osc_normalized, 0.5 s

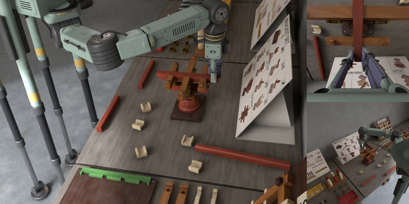R 763 129 159, 0 0 -100, -29 96 0, 19. Base. Camera 1242 -910 939, -46 64 -61, 84 53 -8

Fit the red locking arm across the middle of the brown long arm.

[0.001, -0.001, -0.019, 0.000, 0.000, 0.000, 0.42, 0.000, 0.000, 0.000]
